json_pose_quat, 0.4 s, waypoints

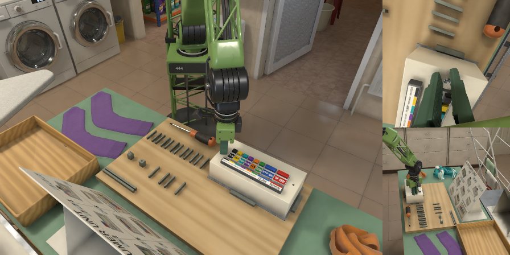R 830 120 93, 0 0 -100, -100 4 0, 14. Base. Camera 1437 63 720, -75 -5 -66, -4 100 -3
{"arm": {"position": [0.830, 0.120, 0.093], "rotation": [0.001, -0.694, 0.720, 0.002], "gripper": 0.014}, "base": [0.000, 0.000, 0.000]}

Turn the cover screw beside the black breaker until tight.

{"arm": {"position": [0.834, 0.121, 0.093], "rotation": [0.000, -0.892, 0.453, 0.002]}}
